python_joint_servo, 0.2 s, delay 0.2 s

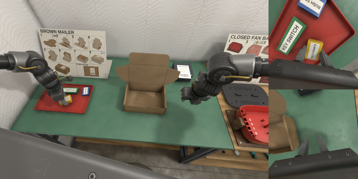R joints 93 23 -116 108 -61 -21 -17, 528 -160 122, 28 5 -96, 16 -99 0, 31. L joints 84 66 -120 97 -55 -6 -113, 414 510 37, 0 0 -100, -79 -61 0, 44. Torso joints 859. Base. Head 14 54. Camera 122 19 695, 57 14 -81, 24 -97 0
right.servo_j([1.621, 0.408, -2.027, 1.892, -1.057, -0.364, -0.300])
right.gripper.move(0.031)
left.servo_j([1.463, 1.156, -2.095, 1.689, -0.956, -0.111, -1.981])
left.gripper.move(0.044)
torso.move(0.859)
base.move(0.000, 0.000, 0.000)
head.move(0.244, 0.944)

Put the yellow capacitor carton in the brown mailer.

right.servo_j([1.621, 0.408, -2.026, 1.889, -1.056, -0.362, -0.303])
left.servo_j([1.565, 1.070, -2.032, 1.893, -1.124, -0.145, -1.456])
left.gripper.move(0.042)
head.move(0.244, 0.942)
